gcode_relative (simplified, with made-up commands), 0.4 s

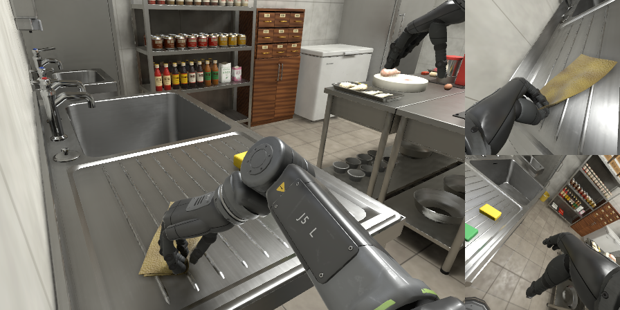R 436 8 1167, 0 0 -100, 100 0 0, 96, tips 15 -12 123, 21 106 124, 4 106 125, -13 107 122, -28 104 102. L 414 575 919, 10 10 -99, -69 -71 -14, 1, tips 15 -38 124, 21 -53 126, 4 -54 125, -13 -48 121, -27 -50 109. Camera 66 716 1281, 76 -48 -44, -53 -85 2

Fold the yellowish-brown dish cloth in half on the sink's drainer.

T2 G91 G1 X-7.2 Y-7.9 Z-1.6 A-2.8 B2.7 C0.0 S75.4
T2 M100 (thumb) -0.3 37.7 0.8
T2 M100 (index) 0.1 -38.9 0.9
T2 M100 (middle) -0.2 -37.8 0.0
T2 M100 (ring) -0.7 -40.8 0.7
T2 M100 (little) -0.3 -41.3 -2.1
